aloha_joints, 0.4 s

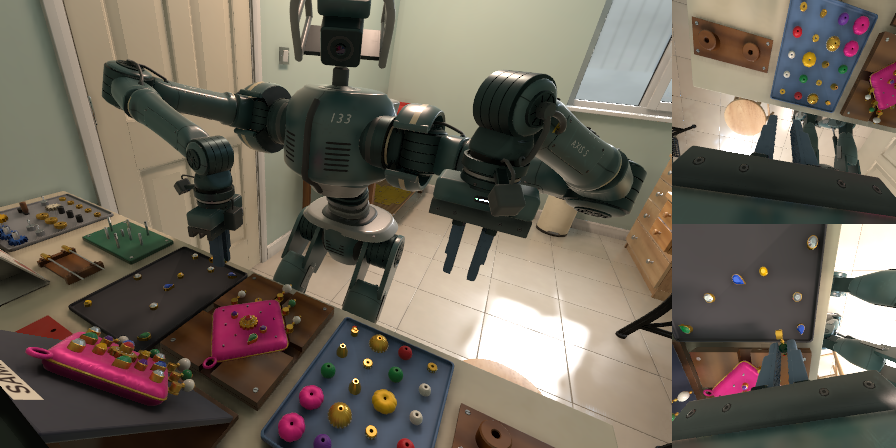R joints 106 23 -108 112 -80 74 -21, 377 -44 74, 0 0 -100, -96 -28 0, 11. L joints 95 83 -69 117 104 -113 41, 333 385 210, -1 -1 -100, 7 -100 1, 20. Torso joints 329. Base. Camera 740 411 451, -78 -43 -46, -51 86 7
[1.666, 1.457, -1.202, 2.046, 1.819, -1.972, 0.711, 0.18, 1.854, 0.398, -1.880, 1.953, -1.397, 1.292, -0.363, 0.10, 0.329, 0.000, 0.000, 0.000]

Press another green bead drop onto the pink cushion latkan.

[1.668, 1.455, -1.200, 2.044, 1.821, -1.976, 0.712, 0.18, 1.793, 0.208, -1.816, 1.837, -1.413, 1.320, -1.092, 0.00, 0.328, 0.000, 0.000, 0.000]
